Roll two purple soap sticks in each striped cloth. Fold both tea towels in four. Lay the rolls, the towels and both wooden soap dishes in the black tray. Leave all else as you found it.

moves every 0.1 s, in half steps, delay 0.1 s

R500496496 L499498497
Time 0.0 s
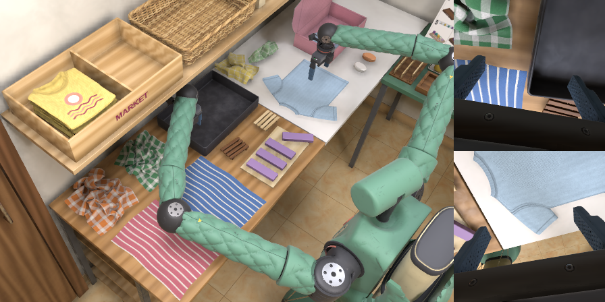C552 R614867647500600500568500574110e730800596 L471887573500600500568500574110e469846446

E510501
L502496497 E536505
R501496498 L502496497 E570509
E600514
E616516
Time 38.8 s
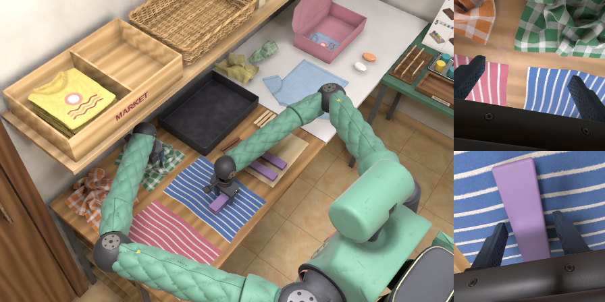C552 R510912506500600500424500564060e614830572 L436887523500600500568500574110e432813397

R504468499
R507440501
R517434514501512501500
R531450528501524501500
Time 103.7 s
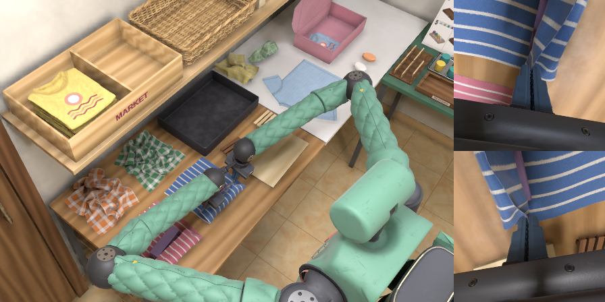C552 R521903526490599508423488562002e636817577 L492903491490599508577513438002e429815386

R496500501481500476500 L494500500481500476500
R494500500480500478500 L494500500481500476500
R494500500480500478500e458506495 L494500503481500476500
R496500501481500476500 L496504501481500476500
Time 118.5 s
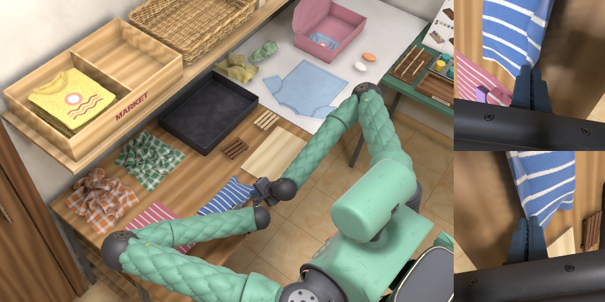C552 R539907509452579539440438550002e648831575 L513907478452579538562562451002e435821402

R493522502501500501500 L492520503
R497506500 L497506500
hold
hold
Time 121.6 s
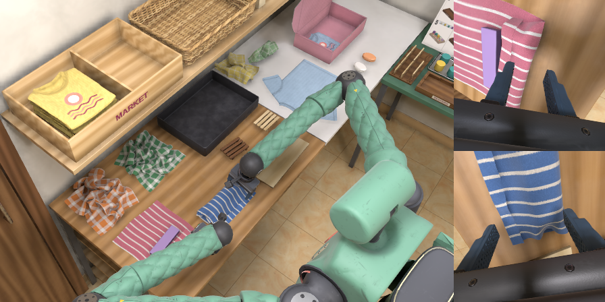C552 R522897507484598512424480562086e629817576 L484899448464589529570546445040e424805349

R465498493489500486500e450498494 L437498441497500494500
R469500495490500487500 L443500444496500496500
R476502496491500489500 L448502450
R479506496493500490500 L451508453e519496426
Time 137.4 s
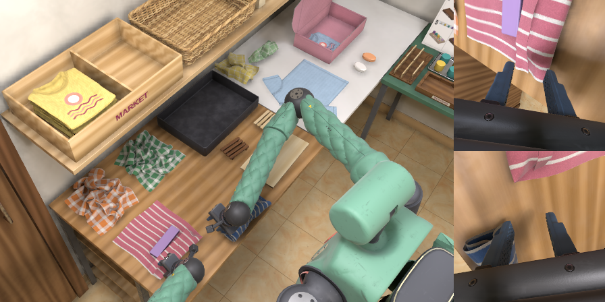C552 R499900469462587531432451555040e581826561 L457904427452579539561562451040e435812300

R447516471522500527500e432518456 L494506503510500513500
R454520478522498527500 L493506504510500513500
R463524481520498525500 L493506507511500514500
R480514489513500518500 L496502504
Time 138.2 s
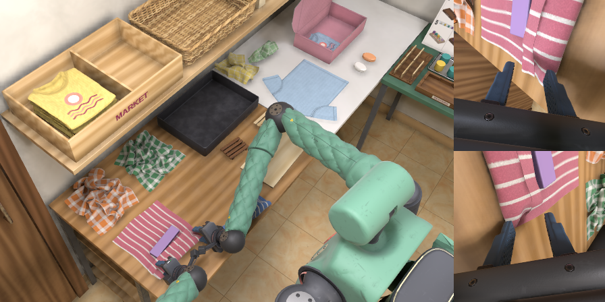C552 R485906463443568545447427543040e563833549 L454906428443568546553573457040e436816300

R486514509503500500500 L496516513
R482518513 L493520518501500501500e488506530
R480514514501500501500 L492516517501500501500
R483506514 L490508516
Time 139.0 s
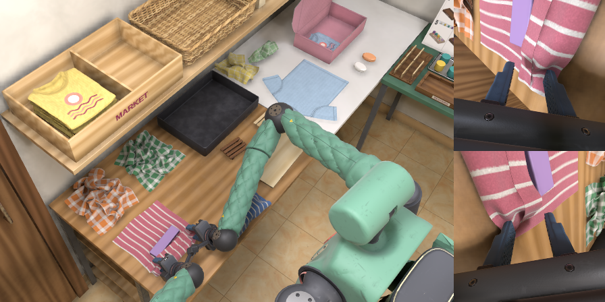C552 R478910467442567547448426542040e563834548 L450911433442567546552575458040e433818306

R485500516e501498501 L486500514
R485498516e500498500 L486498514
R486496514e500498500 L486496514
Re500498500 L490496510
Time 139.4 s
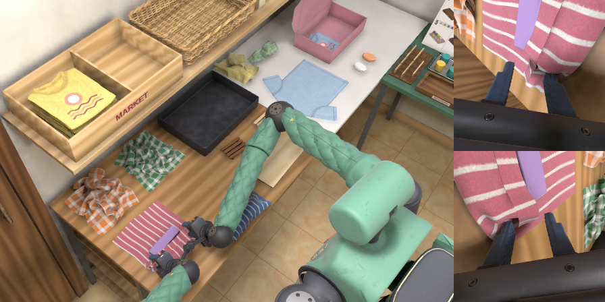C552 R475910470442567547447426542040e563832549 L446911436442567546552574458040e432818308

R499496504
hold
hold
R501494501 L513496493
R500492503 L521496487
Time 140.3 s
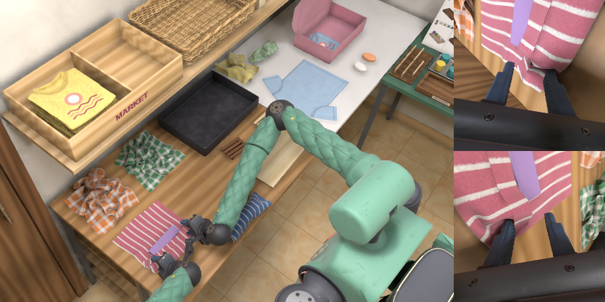C552 R473909472442567547448426542040e564831550 L449911434443567547552574458040e433818306

R500488503 L515492487499500499500
R499486501 L514486489497500497500
R499486501 L511478491497500497500
R499486501 L510474490497500497500
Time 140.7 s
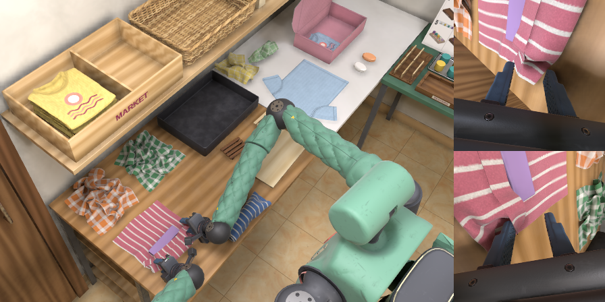C552 R473907472442567547448426542040e564830550 L452910431443568547553573457040e434818304

R501490501 L506480494e499484496
hold
hold
L503498500
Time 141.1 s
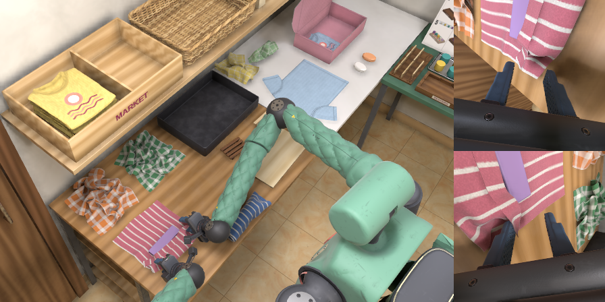C552 R472905473442567547447426542040e564829550 L453907430444569546554572456040e434815302

R503498500499502501492
R504500499
R506502497500500500484
R507502496
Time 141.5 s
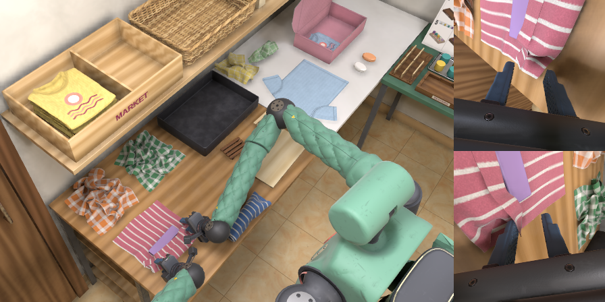C552 R472906472442567547448426543024e564829550 L453907430444569546554572456040e434815302

R507502496501500501492
R507504496
R506504497500500500493
R506502497
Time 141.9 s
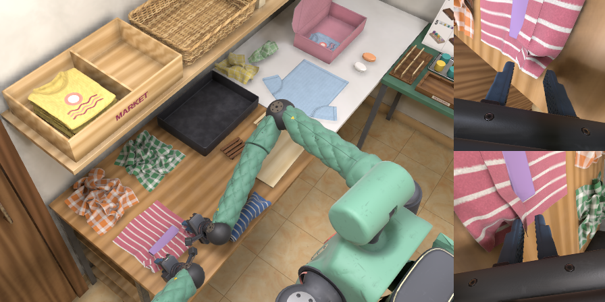C552 R473907472442567547448425542008e564830550 L453907430444569546554572456040e434815302

R506502497500500500492
R507502496
R507502496
Re496502496
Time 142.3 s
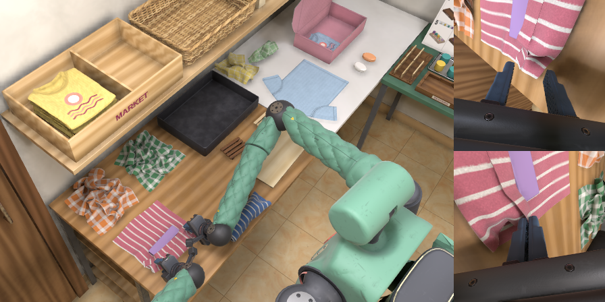C552 R474908471442567547448426542001e564831549 L453907430444569546554572456040e434815302

hold
hold
R503498500
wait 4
R507482496
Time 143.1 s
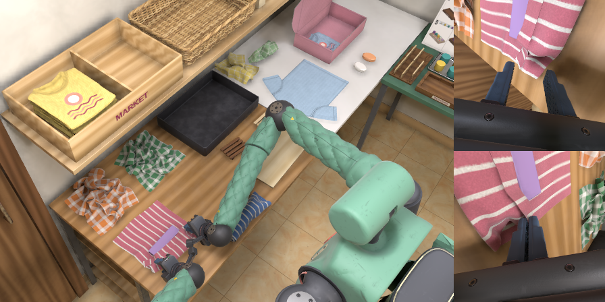C552 R474908471442567547448426542001e563831549 L453907430444569546554572456040e434815302

R513470490
R517464486
R521468484e493484499
R522472483
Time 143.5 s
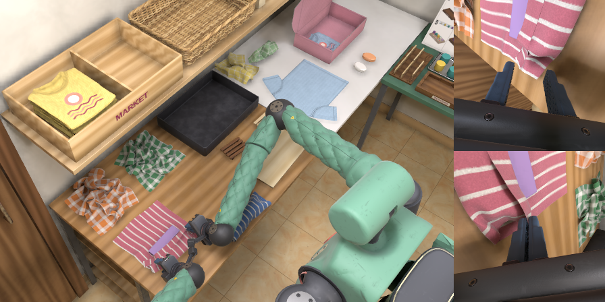C552 R476904469442567547448426542001e563830550 L453907430444569546554572456040e434815302

R522476480
R524478478
R525478477
R528480474
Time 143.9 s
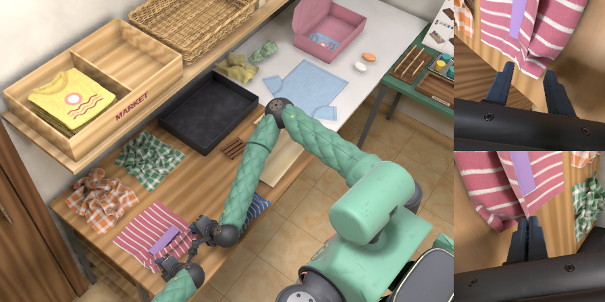C552 R480899465442567547448426542001e562828549 L453907430444569546554572456040e434815302

R528484474
R518490484
hold
R504498501
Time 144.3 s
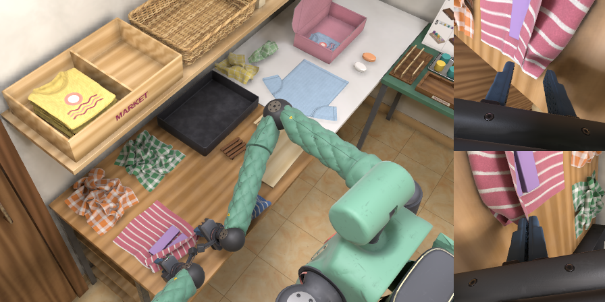C552 R485897461442567547448426542001e561828548 L453907430444569546554572456040e434815302

hold
hold
hold
hold
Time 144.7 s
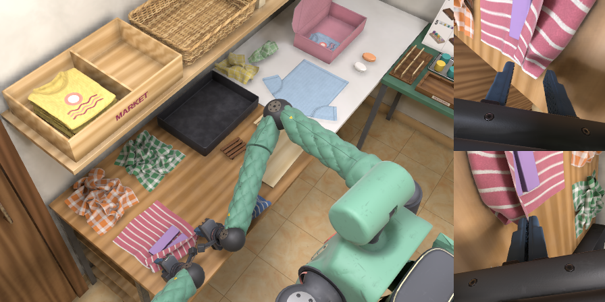C552 R485897461442567547448426542001e561828548 L453907430444569546554572456040e434815302

hold
L517494517
L532492534500498500500
R503498500 L534492542
L529494536
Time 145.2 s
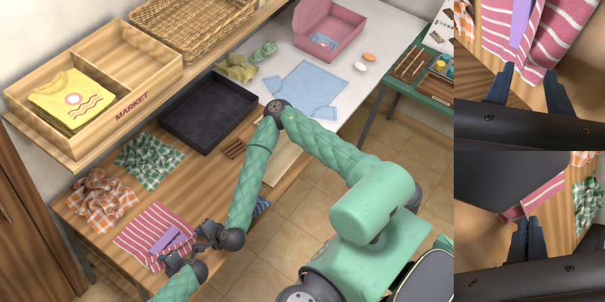C552 R485897461442567547448426542001e561828548 L456906434444569545554572457040e433816307

L522494532
L515496531
L503498525e489496537
L495498520
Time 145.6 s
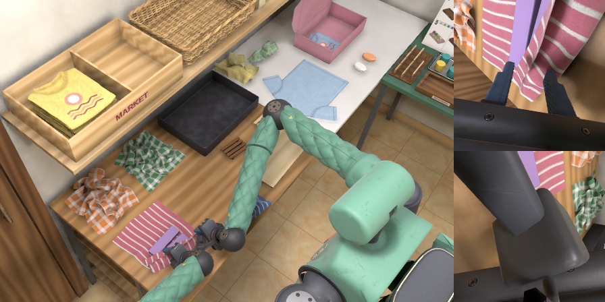C552 R485897461442567547448426542001e560828548 L460906441444569545554572457040e430818317

L487496519
L485496519
L485496519
L483498517
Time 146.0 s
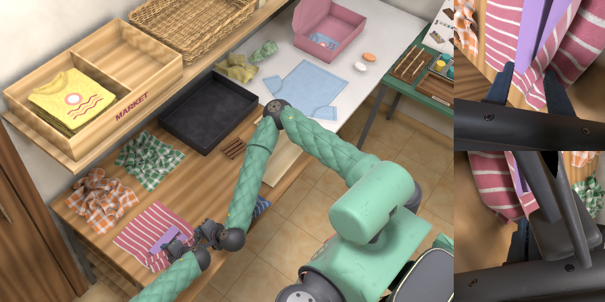C552 R485897461442567547448426542001e560828548 L457906445444569545554572457040e429817321

L486496514
L489492511
L494484509
L496478507
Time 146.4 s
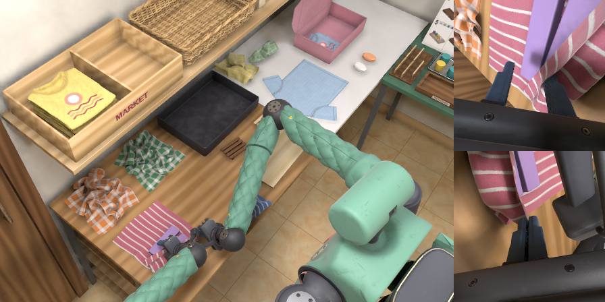C552 R485897461442567547448426542001e561828548 L453905448444569545554572457040e428817322

L500482503
hold
hold
hold
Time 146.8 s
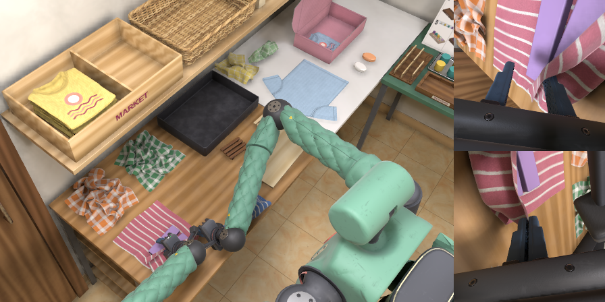C552 R485897461442567547448426542001e560828548 L453903448444569545554572457040e428816322

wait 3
L504498499500500500492
L506502497500500500484
L507504496
L507504496500500500492
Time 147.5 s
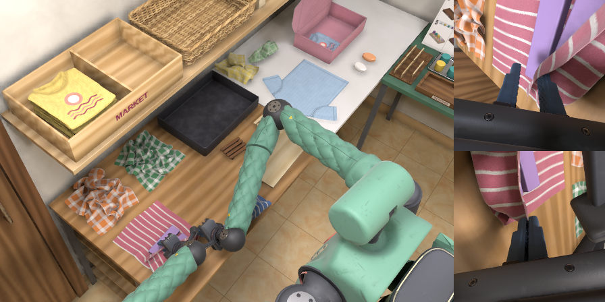C552 R485897461442567547448426542001e560828548 L453903448444569545554572457024e428816322

L507502496
L507504496500500500493
L508504497
L508504497499500501493e496498507
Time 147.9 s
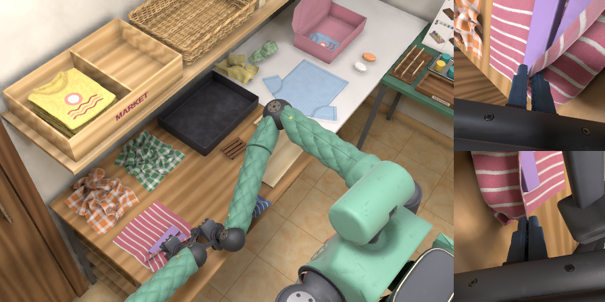C552 R485897461442567547448426542001e560828548 L454905447444569545554572457007e428817322

L508502497
L506502497
hold
hold
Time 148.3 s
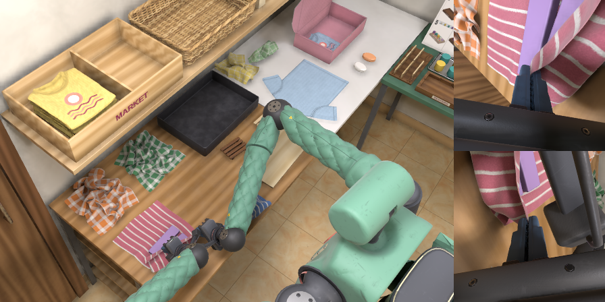C552 R485897461442567547448426542001e561828548 L455906446444569545554572456002e428817323

hold
hold
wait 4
L511480491497500494500
R503496500497500497500 L520466483493502490500
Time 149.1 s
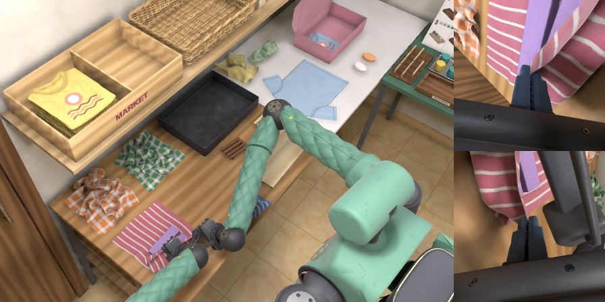C552 R485897461442567547448426542001e561828548 L455906446444569545554572456002e428817323

R503496500 L524462476491502489500
R504498499497498497500e503496503 L525470474490500490500
R506500494496498496500e501498501 L529482473489500486500
R510500493494500494500e503500503 L532490470486500483500
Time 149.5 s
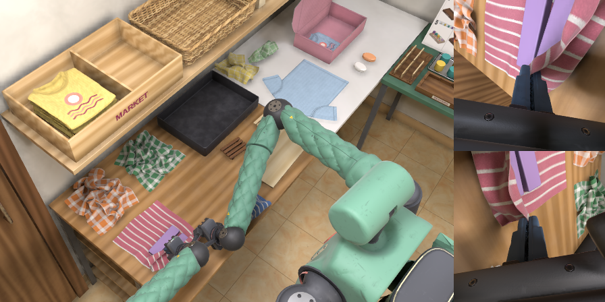C552 R485897461443569546447427543001e561828548 L459900442449576541559565452002e429813318

R518502487494500494500 L536496466483500480500
R527504478494500494500 L539498463481500479500e501480490
R531508474494500494500 L539500466483500478500e501480493
R528512474496500493500 L539502466483500478500
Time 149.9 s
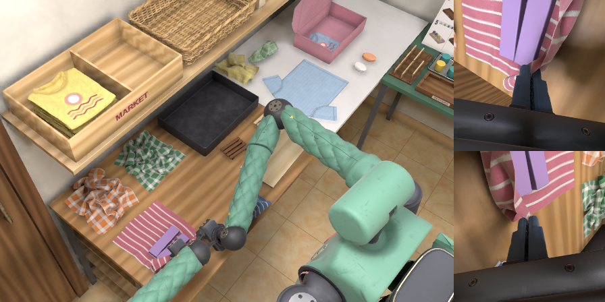C552 R488898458446572543444431546001e561829548 L465899435460585533566552446002e430809315

R528518477496500493500 L536512471483500480500
R528522477496500493500 L535522473483500480500
R528526480494500494500 L534532477484500482500
R527528481494500494500 L531534477484500482500
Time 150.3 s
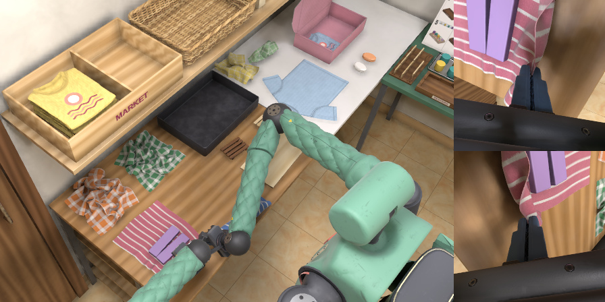C552 R493901453449576540441435548001e561834547 L473902429473594522573535441002e430808314

R525528483494500494500 L528534480487500485500
R521526484494500494500 L522528483491500489500
R518524487494500494500e503516494 L520526486493500490500
R515522490496500493500 L517524488494500492500
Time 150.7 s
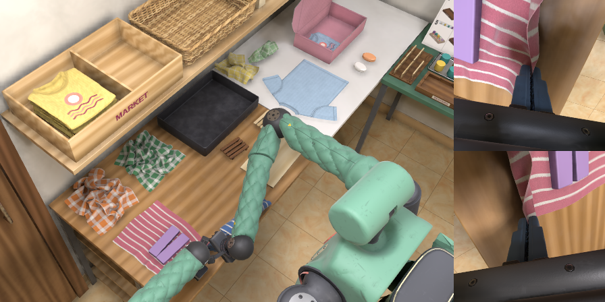C552 R498907450453580537438440550001e561839546 L478909425483598514576522438002e430810316

R510512496 L511514494494500494500
hold
R503498500
hold
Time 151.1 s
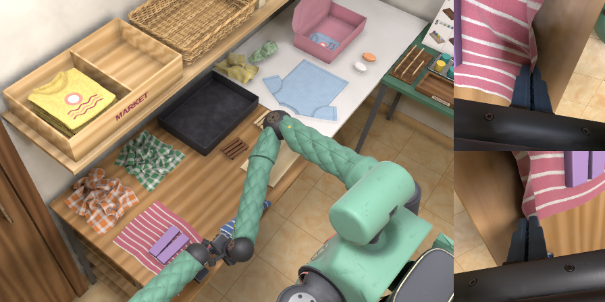C552 R499911448455582536436443551001e562841545 L480913423487599511576517438002e429811317

hold
hold
L503498500
L503498500501500501522
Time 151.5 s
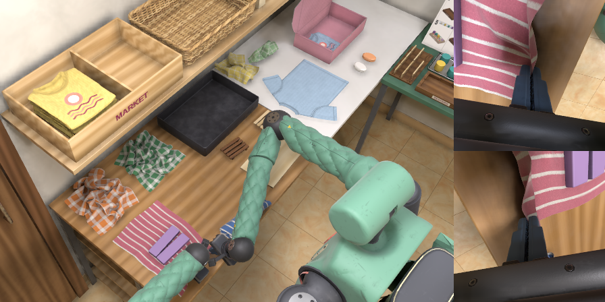C552 R499911448455582536436442551001e561841545 L480913423487599511576517438002e429811317

hold
L503498500500500500500
hold
hold
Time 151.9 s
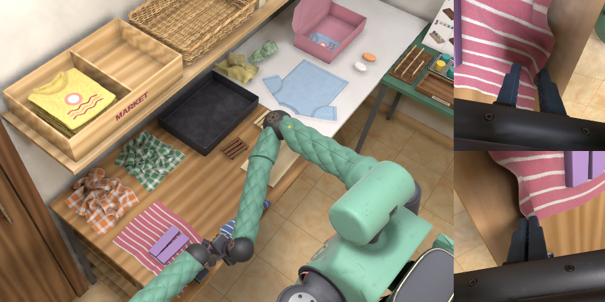C552 R499911448455582536436442551001e561841545 L480913423487599511576517438024e429811317

L503496500
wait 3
L501480496497500497500
L501462493494500494506e501476493
L499454499494498492500e501468499
